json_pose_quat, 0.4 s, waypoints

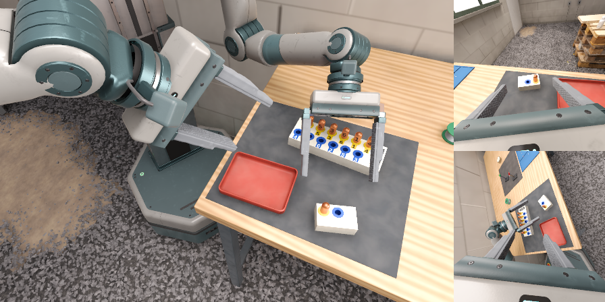R 566 -10 1113, 5 66 -75, 2 -75 -66, 77. L 639 166 912, 64 -51 -57, -63 -78 0, 125. Camera 826 -166 1451, -54 25 -80, 51 86 -7
{"right": {"position": [0.566, -0.010, 1.113], "rotation": [0.353, -0.935, -0.003, -0.025], "gripper": 0.077}, "left": {"position": [0.639, 0.166, 0.912], "rotation": [0.154, 0.837, -0.294, 0.436], "gripper": 0.125}}

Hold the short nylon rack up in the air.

{"right": {"position": [0.565, -0.010, 1.114]}, "left": {"position": [0.648, 0.161, 0.897], "rotation": [0.155, 0.835, -0.298, 0.435], "gripper": 0.110}}
